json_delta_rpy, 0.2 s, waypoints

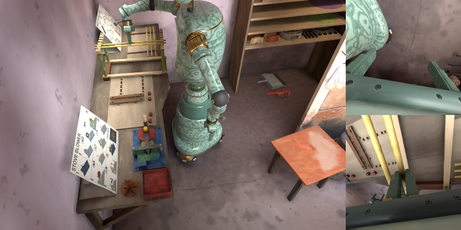R 451 -211 1066, 2 25 -97, -6 -97 -25, 10. L -22 362 636, 6 -4 -100, 8 100 -4, 110. Base. Camera 310 1436 2020, -6 -68 -73, -99 13 -4

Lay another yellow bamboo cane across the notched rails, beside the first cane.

{"right": {"position": {"x": 0.3, "y": 0.1, "z": -1.3}, "rotation": {"roll": 0.0, "pitch": -0.1, "yaw": 0.0}, "grip": 0.19}, "left": {"position": {"x": 0.1, "y": 0.0, "z": 0.0}}}
